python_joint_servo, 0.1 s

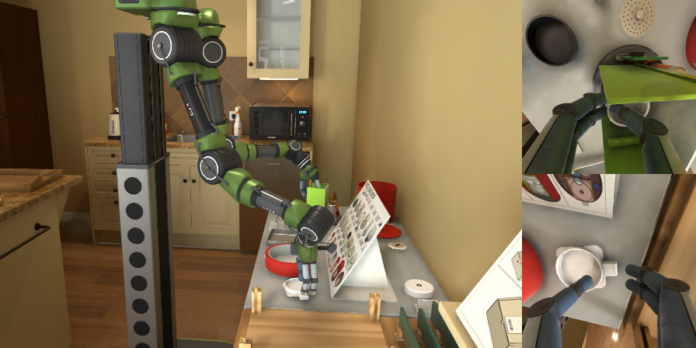R joints 29 20 57 33 -110 47, 480 -370 56, -3 10 -99, 27 -96 -11, 45, tips 0 -31 145, 12 31 146, -12 30 146. L joints 30 2 88 41 -62 119, 513 379 98, 12 -7 -99, 93 -34 14, 0, tips 0 7 145, 12 -7 146, -12 -7 146. Torso joints 804. Base. Camera 461 -1544 656, -9 97 -23, 100 9 1
right.servo_j([0.513, 0.342, 1.002, 0.571, -1.918, 0.819])
right.gripper.move(0.045)
right.move_thumb(0.000, -0.031, 0.145)
right.move_index(0.012, 0.031, 0.146)
right.move_middle(-0.012, 0.030, 0.146)
left.servo_j([0.529, 0.030, 1.527, 0.723, -1.079, 2.074])
left.gripper.move(0.000)
left.move_thumb(0.000, 0.007, 0.145)
left.move_index(0.012, -0.007, 0.146)
left.move_middle(-0.012, -0.007, 0.146)
torso.move(0.804)
base.move(0.000, 0.000, 0.000)

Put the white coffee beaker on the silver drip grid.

right.servo_j([0.514, 0.360, 0.923, 0.564, -1.862, 0.792])
right.gripper.move(0.034)
right.move_thumb(0.000, -0.022, 0.143)
right.move_index(0.012, 0.023, 0.145)
right.move_middle(-0.012, 0.023, 0.145)
left.move_thumb(0.000, -0.007, 0.137)
left.move_index(0.012, 0.004, 0.141)
left.move_middle(-0.012, 0.004, 0.141)
